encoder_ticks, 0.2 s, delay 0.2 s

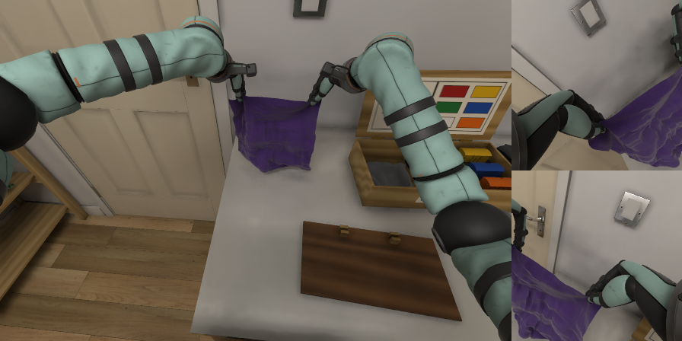R joints 69 24 -15 76 63 -90 65, 687 -80 256, 12 43 -90, 99 1 13, 0, tips 11 35 105, 18 37 104, 4 40 107. L joints 100 47 -79 76 83 -64 80, 690 94 258, 14 -18 -97, -99 1 -14, 0, tips 11 -34 104, 18 -39 104, 4 -41 106. Torso joints 221. Base. Head 5 38. Camera 160 8 563, 68 7 -73, 9 -100 -1
2833,2316,1877,2917,2770,1025,2793,0,11,35,105,18,37,104,4,40,107,3183,2581,1153,2909,2998,1321,2963,0,11,-34,104,18,-39,104,4,-41,106,221,0,0,2048,2105,2481

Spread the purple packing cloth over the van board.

2833,2316,1877,2917,2770,1025,2793,0,16,63,89,14,21,94,5,29,99,3182,2581,1153,2910,2997,1321,2963,0,16,-62,90,15,-23,95,5,-29,99,221,0,0,2048,2105,2481
